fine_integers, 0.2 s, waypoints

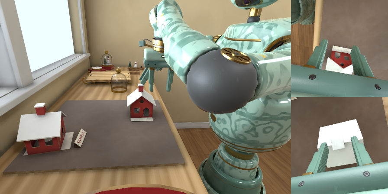R 474 -64 177, 49 8 -87, 14 -99 -1, 45. L 409 133 211, 1 -8 -100, 99 13 0, 47. Base. Camera 445 644 382, 2 -93 -38, -100 -3 3
47433,-6408,17708,-29867,-2060,-7961,4543,40865,13262,21101,20252,23173,-798,4653,0,0,0

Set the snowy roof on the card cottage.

45359,-8227,21046,-29932,-2084,-7940,4543,40843,13247,21105,20251,23174,-793,4652,-3,-15,-3
